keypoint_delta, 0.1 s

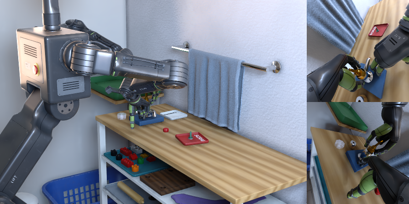R -71 648 1947, 3 100 9, 36 -9 93, 92, tips 15 -7 124, 24 101 125, 6 100 125, -10 40 66, -22 39 60. L -35 581 2045, -1 100 1, -98 -1 20, 39, tips 15 -20 124, 24 -74 125, 6 -74 125, -10 -40 66, -22 -39 60. Base. Camera 681, 0 28 96, 100 0 0

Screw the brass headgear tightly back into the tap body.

R501511500499496502490508475t500500500i500500500m499490502r500500499l500500500 L501500500496501480506500519t500500500i500499500m501499500r500500500l500500500 B500500500
